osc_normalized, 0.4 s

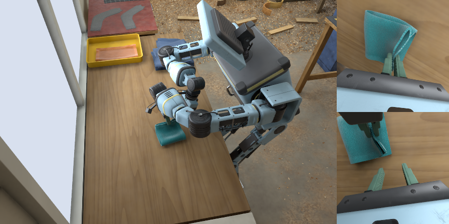R 375 -37 65, 28 2 -96, 6 -100 -1, 47. L 474 -5 59, -18 25 -95, 6 -96 -26, 7. Base. Camera 741 886 1198, -19 -63 -75, -96 29 0

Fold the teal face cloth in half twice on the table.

[0.000, 0.000, 0.000, 0.000, 0.000, 0.000, 0.14, -0.004, 0.017, 0.041, -0.027, 0.001, 0.001, 0.86, 0.000, 0.000, 0.000]
